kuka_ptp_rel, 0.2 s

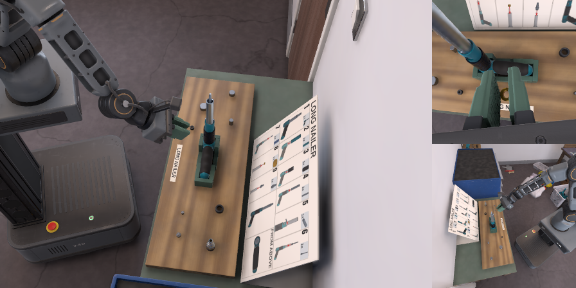R joints 51 21 119 -86 -30 -123, 449 -326 228, 75 -13 -65, -18 -98 -1, 13. Torso joints 484. Camera 356 -950 1132, 16 52 -84, 97 -26 2

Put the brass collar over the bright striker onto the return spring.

PTP_REL {A1 -2.34, A2 -5.65, A3 -0.44, A4 -9.41, A5 1.36, A6 12.68}
GRIP(0.0)
